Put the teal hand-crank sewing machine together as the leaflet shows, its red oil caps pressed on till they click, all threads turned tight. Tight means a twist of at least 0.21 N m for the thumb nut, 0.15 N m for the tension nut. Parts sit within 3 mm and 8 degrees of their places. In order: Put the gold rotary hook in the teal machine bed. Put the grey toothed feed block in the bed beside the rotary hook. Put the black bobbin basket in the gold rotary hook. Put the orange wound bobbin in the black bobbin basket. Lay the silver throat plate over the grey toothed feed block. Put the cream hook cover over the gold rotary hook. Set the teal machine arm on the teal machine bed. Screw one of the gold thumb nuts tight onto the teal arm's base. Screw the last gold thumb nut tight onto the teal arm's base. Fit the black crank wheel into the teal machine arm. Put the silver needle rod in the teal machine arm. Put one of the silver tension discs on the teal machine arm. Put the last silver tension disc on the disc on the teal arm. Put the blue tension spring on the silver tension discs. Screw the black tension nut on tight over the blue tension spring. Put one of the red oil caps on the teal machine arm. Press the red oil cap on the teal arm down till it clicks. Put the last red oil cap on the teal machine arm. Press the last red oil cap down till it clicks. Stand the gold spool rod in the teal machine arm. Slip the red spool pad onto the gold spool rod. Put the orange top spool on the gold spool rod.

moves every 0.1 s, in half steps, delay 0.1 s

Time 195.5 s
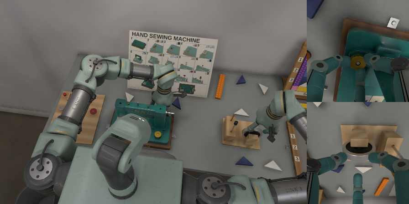C555 R611720376502599515422492563043t500470647i525515647m474515647e627662299 L510736405495599490557495418021t500520644i513486644m483496644e447655396

L499494499499498499500t500501500i500499500m499500500
L499496499497492500500t500502500i502499500m499499500
L497496500494486503500
L496492499492476503500m501499499
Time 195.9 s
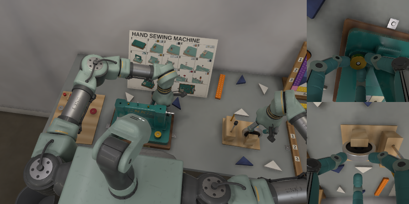C555 R611720376502599515422492563043t500470647i525515647m474515647e627662299 L510736405495599489558494419026t500523645i514484645m480496645e447655396

L497488500490468504500t500500499i501500500m501499499
L497486500492470503500m501499499
L499484501496476501500
L497482503497482500500t500501501i503500501m497497501
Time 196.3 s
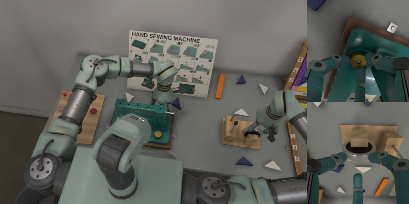C555 R611720376502599515422492563043t500470647i525515647m474515647e627662299 L510734405495599484570492429026t500523644i515485645m481495644e448656396

L497478506500482500500t500502502i506501501m496494502
L497480506500484500500t500503502i507501501m496493502
L497484506500486500500
L497490503t500502501i503501501m499497501
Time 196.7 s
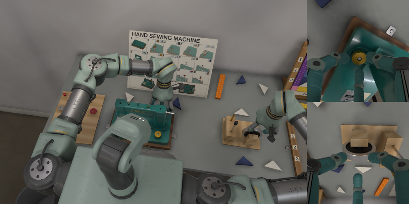C555 R611720376502599515422492563043t500470647i525515647m474515647e627662299 L510732406497598483576491436034t500525646i520486646m478489646e447655396

Li502501501m499498501
hold
hold
L499494501500496500500
L499488504500490500500
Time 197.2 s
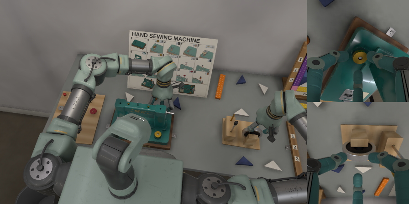C555 R611720376502599515422492563043t500470647i525515647m474515647e627662299 L510731407497598483578491438037t500527646i523487647m477487647e447655396

L500482511500482500500
L500476517501474499500
L500466523501464499500
L500458525501456499500
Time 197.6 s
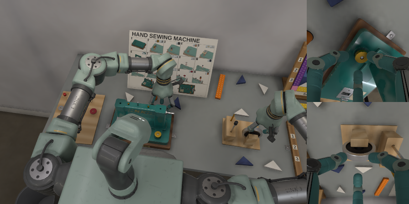C555 R611720376502599515422492563043t500470647i525515647m474515647e627662299 L511729409499598483584491446037t500527646i523487647m477487647e447654396

L500450523500450500500
L500448520500448500500
L500444514500446500500
L499442510500446500500
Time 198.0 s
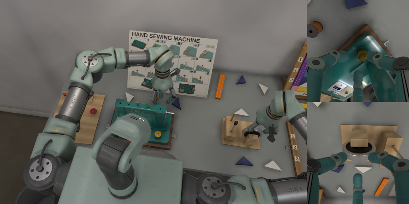C555 R611720376502599515422492563043t500470647i525515647m474515647e627662299 L511722413504598483595491469037t500527646i523487647m477487647e445651396

L496440504500446500500
L494442497500448500500
L494442489500448500500
L496444482500448500500
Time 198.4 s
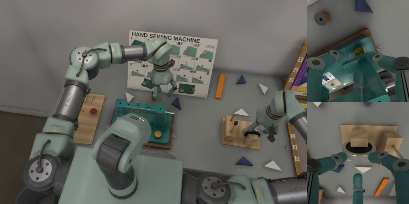C555 R611720376502599515422492563043t500470647i525515647m474515647e627662299 L511713414508598485600491498037t500527646i523487647m477487647e442647396

L494446475500446500500
L493450467500446500500
L492454460500446500500
L490460456500448500500
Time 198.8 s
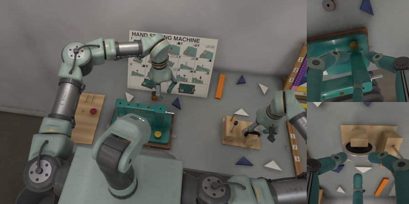C555 R611720376502599515422492563043t500470647i525515647m474515647e627662299 L511705411512599488596492526037t500527646i523487647m477487647e437642396

L490464450500448500500
L490470448500446500500
L490476445500446500500e477498500
L489480443500446500500
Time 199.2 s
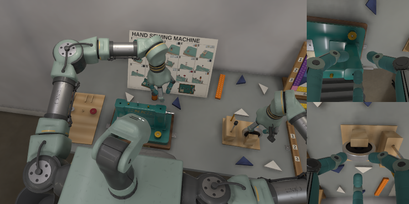C555 R611720376502599515422492563043t500470647i525515647m474515647e627662299 L510699402515599493583492555037t500527646i523487647m477487647e431638395

L490484442500446500500
L490488442499446499500
L489490441499446499500
L489494441499446499500
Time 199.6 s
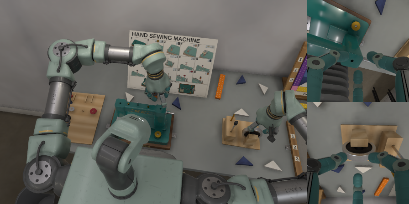C555 R611720376502599515422492563043t500470647i525515647m474515647e627662299 L509698395517599497566491574037t500527646i523487647m477487647e428638395

L489498441500446500500
L489502441500446500500
L490504442500446500500
L492508441500448500500
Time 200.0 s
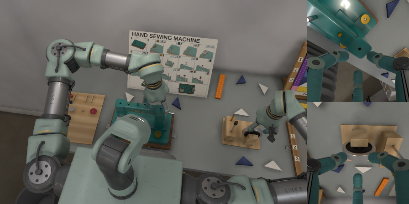C555 R611720376502599515422492563043t500470647i525515647m474515647e627662299 L507698386517598502542491590037t500527646i523487647m477487647e427638395

L490512442500448500500
L490516442500446500500
L490522445500446500500
L492526449499446499500
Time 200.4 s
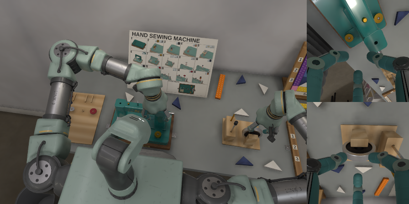C555 R611720376502599515422492563043t500470647i525515647m474515647e627662299 L506700378516599507515491598037t500527646i523487647m477487647e429639395

L492532452499446499500
L493536456499446499500
L493542462500446500500
L494546469500446500500
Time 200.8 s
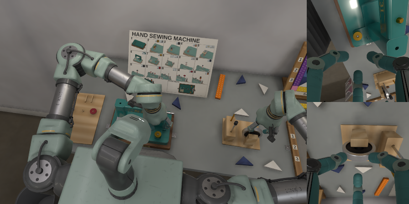C555 R611720376502599515422492563043t500470647i525515647m474515647e627662299 L505705371514598510486491599037t500527646i523487647m477487647e434643396

L496550476500448500500
L496552484500448500500
L497554492500448500500
L499552499500446500500
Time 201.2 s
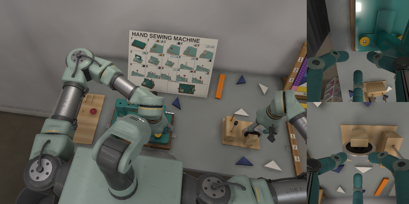C555 R611720376502599515422492563043t500470647i525515647m474515647e627662299 L505713367510598514459491591037t500527646i523487647m477487647e439649396

L499554504500446500500
L500550511500446500500
L500550520500446500500
L501546524500448500500
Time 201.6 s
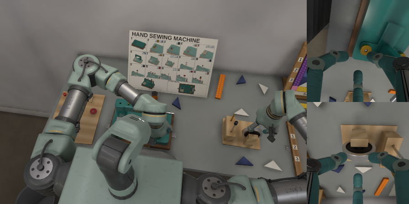C555 R611720376502599515422492563043t500470647i525515647m474515647e627662299 L505722368506599516434491575037t500527646i523487647m477487647e442656396

L501538527500454500500
L501530524500462500500
L501518516501474499500
hold
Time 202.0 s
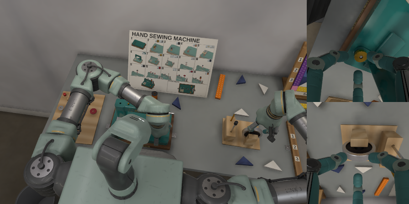C555 R611720376502599515422492563043t500470647i525515647m474515647e627662299 L505728373501599517418491557037t500527646i523487647m477487647e443663396

hold
hold
L497498500500500500500
hold
hold
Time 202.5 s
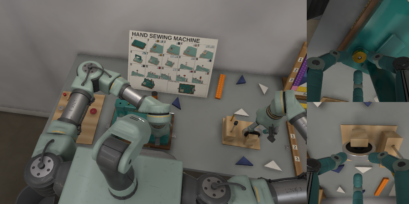C555 R611720376502599515422492563043t500470647i525515647m474515647e627662299 L505729373501598517416492553037t500527646i523487647m477487647e443664396

L499500501500496500500
L499504504500492500500
L499504504500492500500
L499502501500494500500
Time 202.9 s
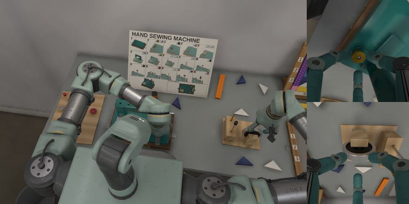C555 R611720376502599515422492563043t500470647i525515647m474515647e627662299 L506730374500599517414491551037t500527646i523487647m477487647e443665396

hold
hold
hold
L499504501500496500500t500499500i499500500m501500500
L500510503497494500500
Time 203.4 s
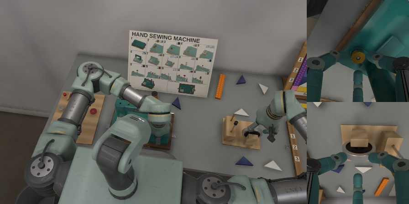C555 R611720376502599515422492563043t500470647i525515647m474515647e627662299 L506730374500599517414491550037t500527646i523487647m477487647e443665396

L500520506497488500500
L501524507494486500500
L501524507494482500500
L500520506493482499500
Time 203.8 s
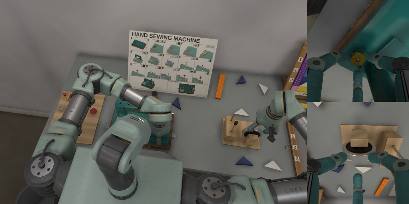C555 R611720376502599515422492563043t500470647i525515647m474515647e627662299 L506732375499599515411492545036t500526646i522487647m477487647e443667396

L499514501494484500500
L497508500496488499500
hold
L499500499499496499500
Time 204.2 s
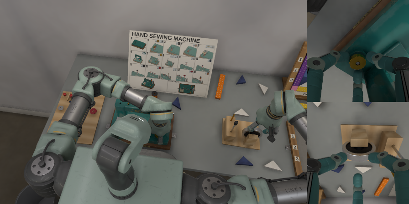C555 R611720376502599515422492563043t500470647i525515647m474515647e627662299 L506736376498599512408493538036t500526646i522487647m477487647e443671396

hold
Lt500496500i496502500m504502500
Lt500495500i496503500m505503500
Li496503500
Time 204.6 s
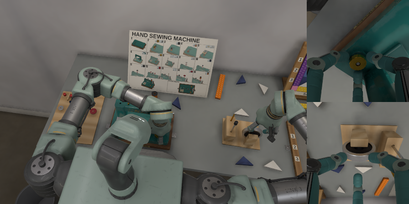C555 R611720376502599515422492563043t500470647i525515647m474515647e627662299 L506736376498599511407494536032t500524646i521487647m479488647e442672396

Lt500499500i499501499m502501499
Lt500492497i489506495m511506495
Lt500482491i478513486m522513486
Lt500475486i470517479m530517479
L497496497500506500500t500477487i472517480m528516480
